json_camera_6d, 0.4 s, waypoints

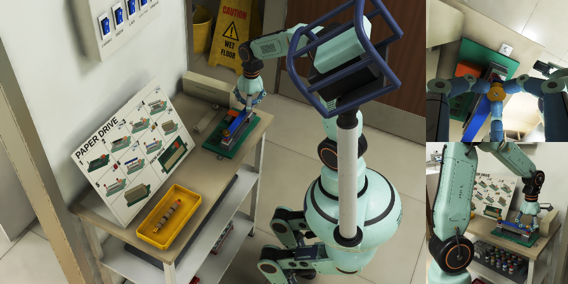R 134 -135 1775, 0 69 72, 82 41 -40, 21, tips 0 -19 131, 15 9 132, -16 9 131. Base. Camera 1272, 0 -69 -72
{"arm": {"position": [0.134, -0.135, 1.775], "rotation": [0.576, -0.592, 0.563, 0.817, 0.415, -0.400], "gripper": 0.021, "thumb": [0.000, -0.019, 0.131], "index": [0.015, 0.009, 0.132], "middle": [-0.016, 0.009, 0.131]}, "base": [0.000, 0.000, 0.000]}

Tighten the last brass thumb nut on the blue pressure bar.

{"arm": {"position": [0.133, -0.135, 1.775], "rotation": [0.526, -0.616, 0.587, 0.850, 0.378, -0.366], "gripper": 0.022, "thumb": [0.000, -0.021, 0.132], "index": [0.016, 0.009, 0.132], "middle": [-0.017, 0.009, 0.132]}, "base": [0.000, 0.000, 0.000]}
